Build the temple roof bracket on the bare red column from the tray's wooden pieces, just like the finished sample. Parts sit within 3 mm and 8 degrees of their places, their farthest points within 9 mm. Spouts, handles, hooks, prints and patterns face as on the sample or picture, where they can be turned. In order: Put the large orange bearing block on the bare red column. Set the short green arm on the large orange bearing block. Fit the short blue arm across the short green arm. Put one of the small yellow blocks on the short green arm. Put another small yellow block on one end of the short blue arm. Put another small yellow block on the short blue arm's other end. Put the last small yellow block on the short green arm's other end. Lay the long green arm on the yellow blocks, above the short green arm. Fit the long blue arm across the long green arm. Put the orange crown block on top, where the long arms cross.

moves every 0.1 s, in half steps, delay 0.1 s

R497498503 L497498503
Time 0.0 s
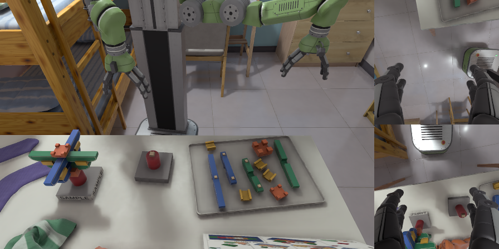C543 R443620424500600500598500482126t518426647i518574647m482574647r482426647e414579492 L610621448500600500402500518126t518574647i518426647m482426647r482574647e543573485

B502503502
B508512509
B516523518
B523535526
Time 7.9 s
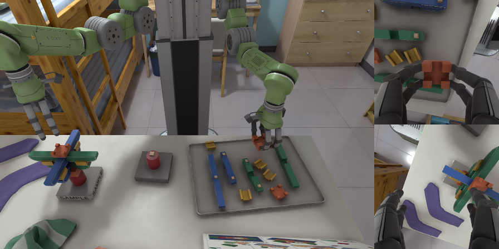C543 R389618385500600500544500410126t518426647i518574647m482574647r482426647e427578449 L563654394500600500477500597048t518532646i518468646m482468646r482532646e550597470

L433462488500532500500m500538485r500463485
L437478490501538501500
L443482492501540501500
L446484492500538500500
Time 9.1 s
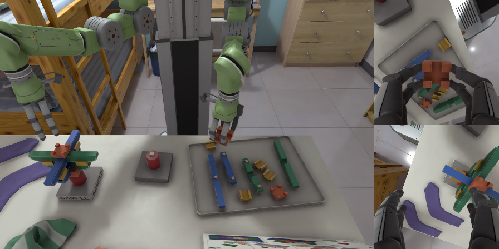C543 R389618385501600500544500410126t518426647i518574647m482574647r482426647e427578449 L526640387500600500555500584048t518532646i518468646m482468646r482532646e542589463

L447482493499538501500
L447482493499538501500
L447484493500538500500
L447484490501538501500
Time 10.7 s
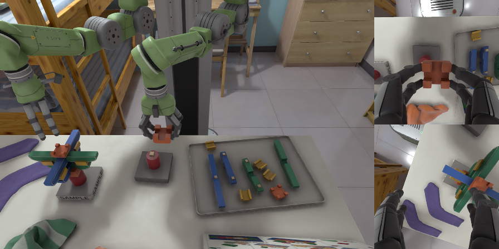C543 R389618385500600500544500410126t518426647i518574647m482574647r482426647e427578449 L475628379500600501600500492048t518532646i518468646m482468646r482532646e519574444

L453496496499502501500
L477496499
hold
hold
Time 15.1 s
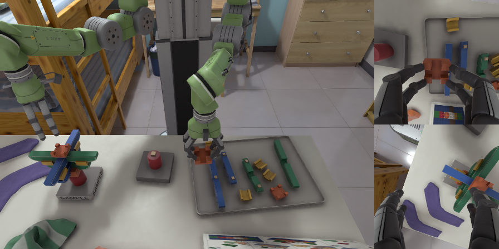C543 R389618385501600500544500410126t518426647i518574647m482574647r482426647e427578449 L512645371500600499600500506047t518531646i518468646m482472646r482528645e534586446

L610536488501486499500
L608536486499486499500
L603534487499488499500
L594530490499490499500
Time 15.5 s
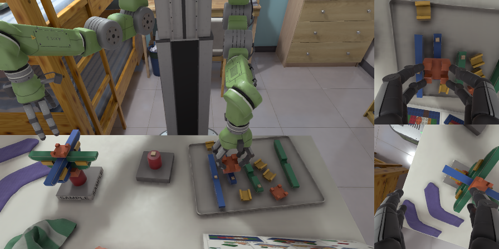C543 R389618385501600500544500410126t518426647i518574647m482574647r482426647e427578449 L535653368500600500599500516047t518531646i518468646m482472646r482528645e542589445

L573522493
L552520498
L530520502501500499500
hold
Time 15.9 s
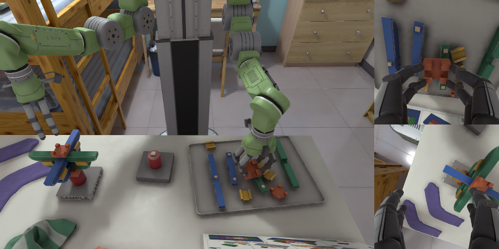C543 R389618386501600500544500410126t518426647i518574647m482574647r482426647e427578449 L550656365500600499598500521048t518531645i518467646m482471646r482527645e548590443

Lm500544478r500457478e500480494
hold
hold
L500506521
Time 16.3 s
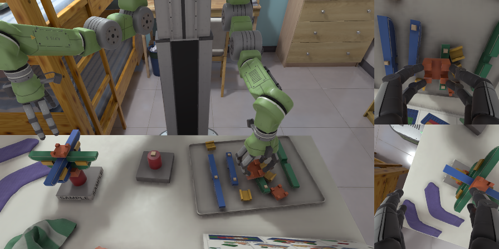C543 R389618386501600500544500410126t518426647i518574647m482574647r482426647e427578449 L551656365500600499598500521048t518531645i518467646m482471646r482527645e548589442

L497492537
L498472538
L506456529
L519462536
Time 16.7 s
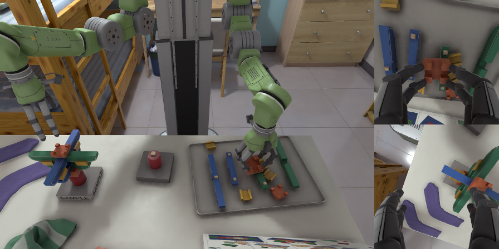C543 R389619385500600500544500410126t518426647i518574647m482574647r482426647e427578448 L552655370500600500598500521047t518531645i518468646m482471646r482527645e548590448

L530482548
L534496555
L537500554
L539500553
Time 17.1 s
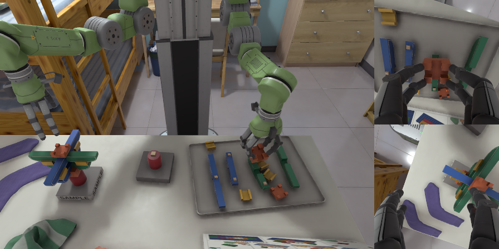C543 R389618386501600500544500410126t518426647i518574647m482574647r482426647e427578449 L557650378500600499598500520047t518531645i518468646m482471646r482527645e549590456

L537502552
L534512552
L530524548
Re499502499 L520540534e500504524
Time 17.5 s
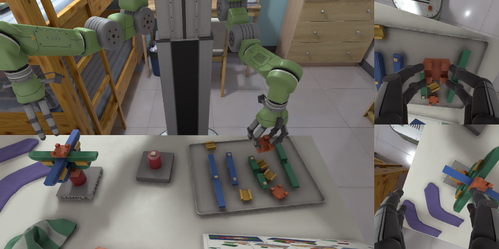C543 R389618385501600500544500410126t518426647i518574647m482574647r482426647e427578449 L565651389500600499598500520047t518531645i518468646m482471646r482527645e550592466

L509550524
L497546527
L494532537
L494516534
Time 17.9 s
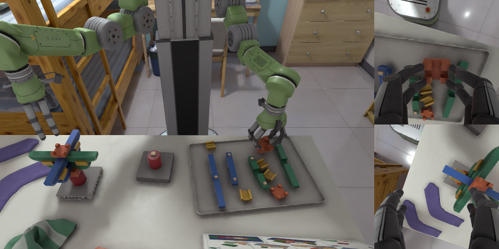C543 R389618385501600500544500410126t518426647i518574647m482574647r482426647e427578449 L567660395500600500598500520047t518531645i518468646m482471646r482527645e550594471

L495510530
hold
L498506509
hold
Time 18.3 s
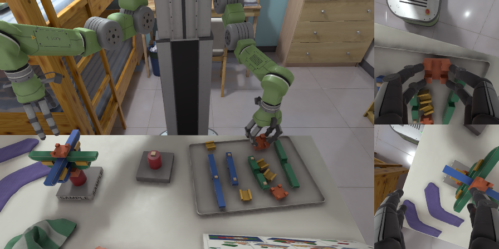C543 R389618386501600500544500410126t518426647i518574647m482574647r482426647e427578449 L566662401501600499598500520047t518531645i518468646m482471646r482527645e549595477

hold
L500506506t500474492i500538486m500535486r500466486
Lt500491498i500514497m500513497r500488497
L499508507t500501500i500500501m500499500r500501500
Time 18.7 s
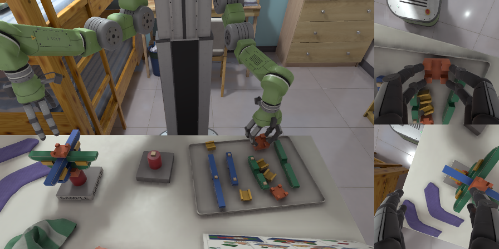C543 R389618385501600500544500410126t518426647i518574647m482574647r482426647e427578448 L566662401500600499598500520047t518531645i518468646m482471646r482527645e549595477

Lt500501500i500499500m500498500
L499506507t500501500i500498500m500497500r500502500
Lt500501500i500498500m500496501r500503501
L500506506t500505500i500495500m500490501r500509501
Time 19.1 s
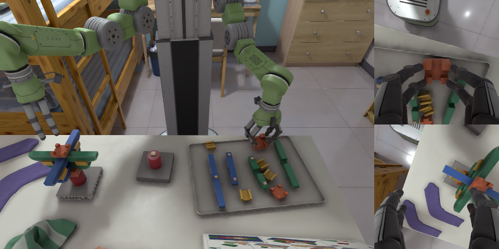C543 R389618386501600500544500410126t518426647i518574647m482574647r482426647e427578448 L566662401501600499598500520052t518534646i518465647m482471645r482528645e548595477

L500508506t500507500i500495500m500486501r500514501
L499510504m500486501r500516501
L497512503t500503501m500494501r500513501
Lm500499500r500509501
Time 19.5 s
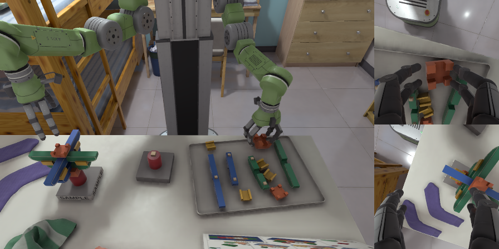C543 R389618385501600500544500410126t518426647i518574647m482574647r482426647e427578448 L566663402501600499598499520063t518540646i518461646m482459646r482539646e548595478

L501504501i500499500m500502500
Lt500498500i500501500r500501500
Lt500493499i500510499m500509499r500489499
Lr500488499
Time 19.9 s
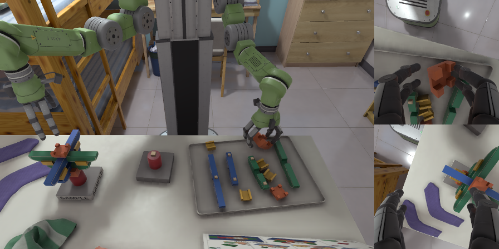C543 R389618385501600500544500410126t518426647i518574647m482574647r482426647e427578449 L566665402501600500598500520065t518541647i518460646m482458647r482548647e548596477

Lt500501500i500498500m500499500r500495500
Li500493501m500496501
Lt500505501i500491501
Li500496500m500498500
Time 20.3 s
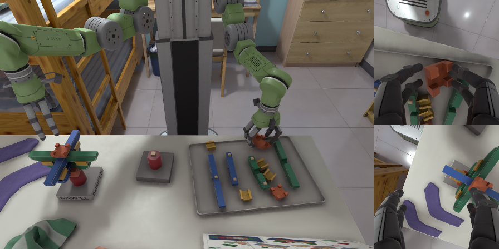C543 R389618385501600500544500410126t518426647i518574647m482574647r482426647e427578449 L566665402501600500598500520059t518539646i518463646m482462646r482540646e548596477

Li500498500m500498500r500501500
L501494501t500503500i500497500m500496500r500503500
L501490501
L497490500500496500500
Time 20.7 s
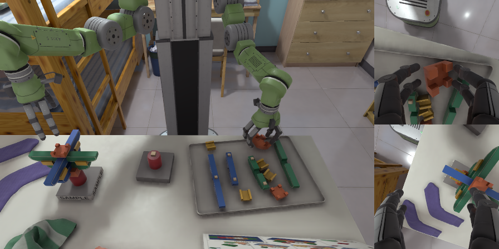C543 R389618385501600500544500410126t518426647i518574647m482574647r482426647e427578449 L566664402501600500598500520066t518541647i518459647m482459647r482541647e548596477

L494494498500492500500
L491498495500490500500
L491502495500490500500
L493504496500490500500
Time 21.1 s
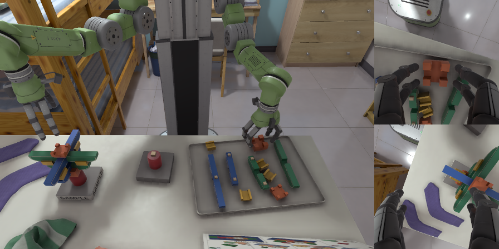C543 R389618385501600500544500410126t518426647i518574647m482574647r482426647e427578449 L565663401501600500597499525071t518543647i518457647m482457647r482543647e548595477

L497504497
L499502499
hold
L500500503
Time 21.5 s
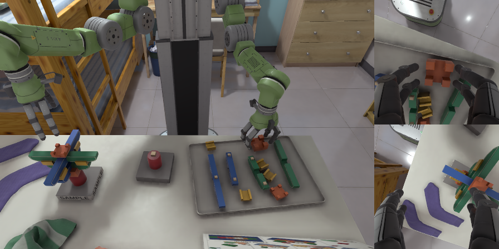C543 R389618385501600500544500410126t518426647i518574647m482574647r482426647e427578449 L563664400501600500596499529071t518543647i518457647m482457647r482543647e548596476

hold
hold
L504506504500508503500
L509512505500518503500t500498500i500502500m500502500r500498500
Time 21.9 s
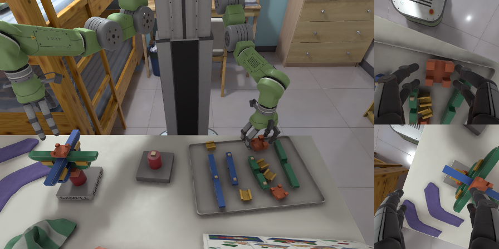C543 R389618385501600500544500410126t518426647i518574647m482574647r482426647e427578449 L563664400501600500596499529071t518543647i518457647m482457647r482543647e548596476

L507512504499516501500t500493500i500507500m500507500r500493500
Lt500488500i500512500m500512500r500488500
L502502504t500489500i500512500m500512500r500489500
Lt500492498i500511498m500511498r500489498
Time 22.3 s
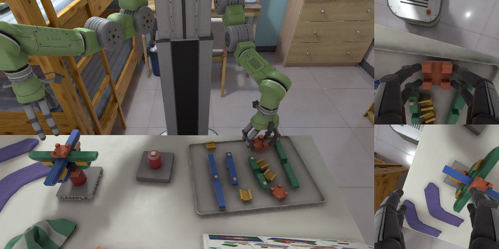C543 R389618385501600500544500410126t518426647i518574647m482574647r482426647e427578449 L564666401500600500598501520055t518535647i518464647m482464647r482536647e549597476

Lt500481495i500527492m500527492r500473492
Lt500469488i500543481m500543481r500457481
Lt500466486i500547478m500547478r500453478
L500500500t500468487i500545480m500544480r500455480
Lt500470489i500543482m500543482r500458482
Lt500472490i500542483m500541483r500459483
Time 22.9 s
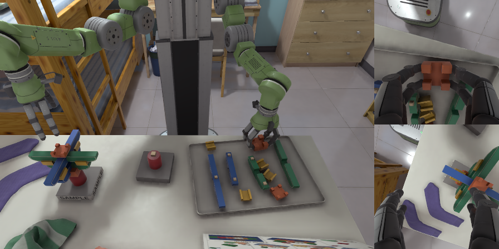C543 R389618385501600500544500410126t518426647i518574647m482574647r482426647e427578449 L565667401500600500598501520048t518531646i518467646m482468646r482532646e549597476

Li500541484m500540484r500461484
Lt500473491i500540485r500461485
Lm500539485r500462485
hold
L501480501
L500454500t500474491i500539485
L491436484m500538485
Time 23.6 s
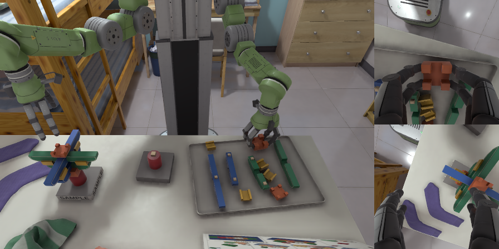C543 R389618385501600500544500410126t518426647i518574647m482574647r482426647e427578449 L564664401499600499598501520048t518531646i518467646m482468646r482532646e548596476

L475432462
L458440442501504501500
L442454430501508501500
L429466432500510500500
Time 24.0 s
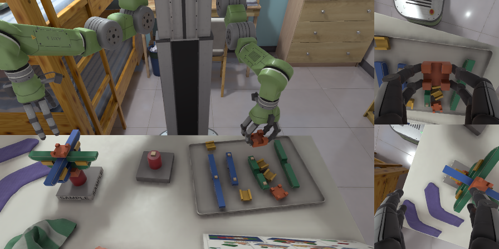C543 R389618386500600500544500410126t518426647i518574647m482574647r482426647e427578449 L558651392499600500598501519048t518531646i518467646m482468646r482532646e549592470

L419468441500510500500
L411470456499510501500
L407470469499510501500
L401470482499510501500
